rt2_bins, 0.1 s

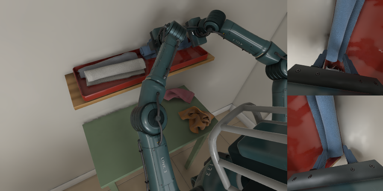R 632 -182 410, 71 -1 -71, 71 0 71, 50. L 630 -6 409, 71 1 -71, -71 0 -71, 51. Base. Camera 53 316 836, 60 -29 -75, -44 -90 -1

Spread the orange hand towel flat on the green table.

0 119 128 135 128 134 129 139 119 128 135 128 134 128 138 128 128 128
